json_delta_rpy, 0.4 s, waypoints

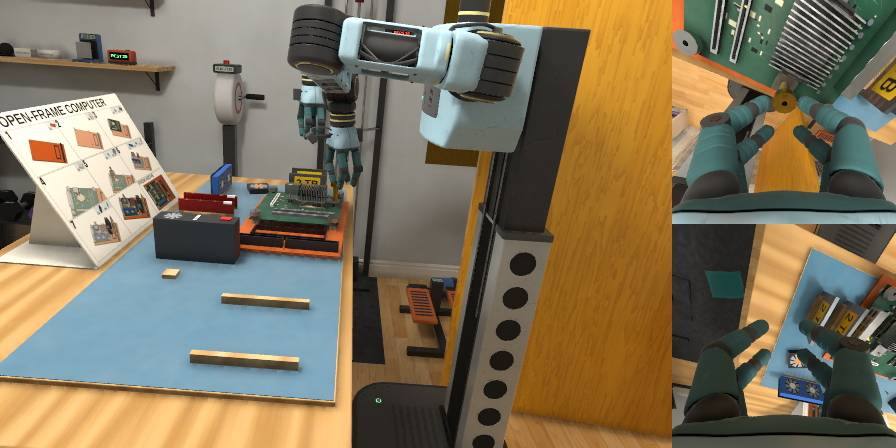R 399 -322 168, 0 1 -100, -34 94 1, 30, tips 19 -23 131, 19 23 131, -19 23 131, -19 -23 131. L 292 -70 101, -8 -3 -100, 41 -91 0, 26, tips 18 21 131, 19 -21 131, -19 -19 130, -19 19 130. Base. Camera 289 1030 396, 1 -94 -35, -100 -4 6

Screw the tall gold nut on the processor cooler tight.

{"right": {"position": {"x": -0.1, "y": 0.6, "z": 0.5}, "rotation": {"roll": 0.2, "pitch": -0.5, "yaw": 0.0}, "thumb": {"thumb_x": 0.0, "thumb_y": -0.1, "thumb_z": 0.0}, "index": {"index_x": 0.0, "index_y": -0.1, "index_z": -0.6}, "middle": {"middle_x": 0.0, "middle_y": -0.2, "middle_z": -0.3}, "ring": {"ring_x": 0.0, "ring_y": 0.2, "ring_z": 0.2}}, "left": {"position": {"x": 12.0, "y": -9.8, "z": -1.8}, "rotation": {"roll": 0.0, "pitch": 0.0, "yaw": 50.1}, "grip": 0.25, "thumb": {"thumb_x": 0.5, "thumb_y": 0.8, "thumb_z": 0.3}, "index": {"index_x": 0.0, "index_y": -1.0, "index_z": -0.2}, "middle": {"middle_x": 0.0, "middle_y": -2.3, "middle_z": 0.8}, "ring": {"ring_x": 0.0, "ring_y": 2.3, "ring_z": 0.8}}, "base": {"forward": -0.2, "left": -0.1, "turn_left": -0.1}}
